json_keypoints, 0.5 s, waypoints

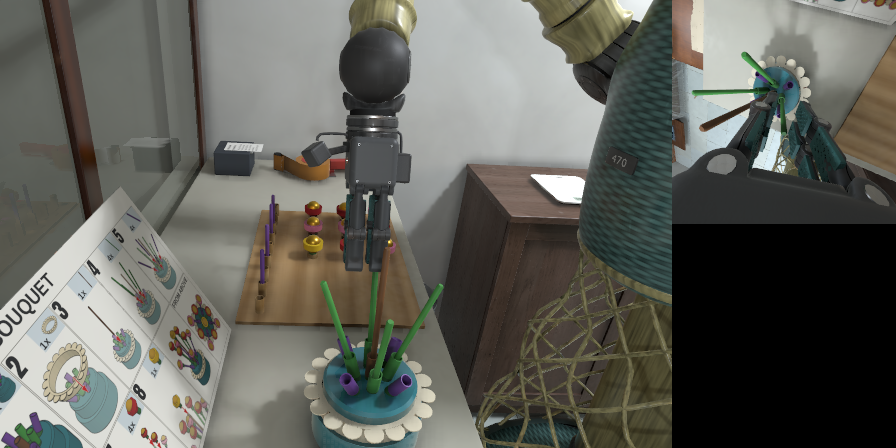R 631 105 1020, 3 27 -96, -13 -95 -28, 26. Base. Camera 778 611 1324, -18 -87 -45, -98 17 6
{"arm": {"points": [627.2, 72.4, 1135.1, 634.1, 127.2, 1026.2, 628.2, 83.6, 1013.5]}, "base": [0.0, 0.0, 0.000]}

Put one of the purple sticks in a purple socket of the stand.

{"arm": {"points": [656.3, 17.7, 1151.7, 662.5, 68.3, 1040.7, 656.4, 24.3, 1029.8]}}
